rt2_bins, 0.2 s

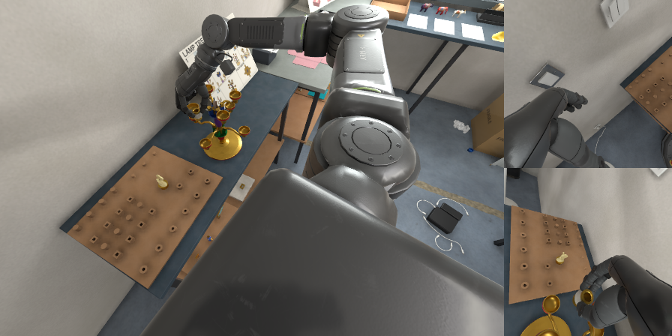R 453 -362 264, 1 1 -100, 53 85 1, 17, tips 16 31 124, 23 62 125, 5 64 125, -10 42 56, -22 42 51. L 445 241 541, -26 0 -97, -97 0 26, 96, tips 15 12 123, 21 -106 124, 4 -106 125, -13 -107 122, -28 -104 102. Base. Head -55 57. Camera 33 -58 699, 31 -45 -84, -82 -58 0

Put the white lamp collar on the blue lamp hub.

0 132 95 145 128 128 128 249 128 128 128 128 128 128 128 128 128 128 128 128 128 128 128 128 128 128 128 128 128 0 128 128 128 128 128 128 128 128 128 128 128 128 128 128 128 128 128 128 128 128
